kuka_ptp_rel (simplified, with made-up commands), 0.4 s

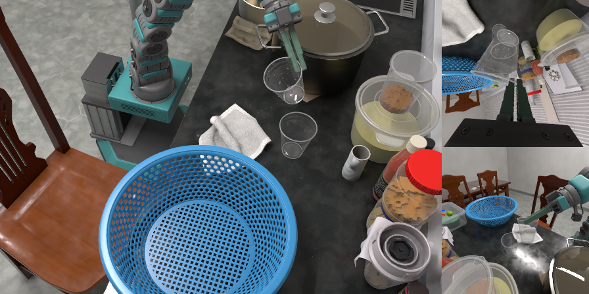R joints 50 7 -11 5 9 28 41, 605 -317 1039, 55 -59 -59, 83 47 30, 4. Torso joints 199. Camera 633 -1111 1778, -15 56 -81, 96 29 2

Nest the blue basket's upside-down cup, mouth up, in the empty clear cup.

PTP_REL {A1 -0.64, A2 0.75, A3 0.69, A4 -0.33, A5 0.53, A6 -1.10, A7 -16.37}
GRIP(5.9)
